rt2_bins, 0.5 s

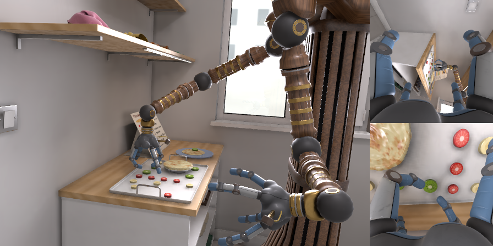R 689 -6 37, -3 2 -100, 74 68 -1, 49, tips 0 -34 164, 146 0 158, 0 34 163, -146 0 157. L 239 562 142, 92 -31 -25, 39 62 67, 195, tips 0 110 179, 110 0 179, 0 -110 179, -110 0 179. Base. Camera 213 1417 512, 20 -97 -16, -98 -21 5

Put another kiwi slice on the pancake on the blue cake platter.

0 128 128 127 128 128 137 192 128 128 128 128 128 128 128 128 128 128 128 128 128 128 128 128 128 128 0 128 128 128 128 128 128 128 128 128 128 128 128 128 128 128
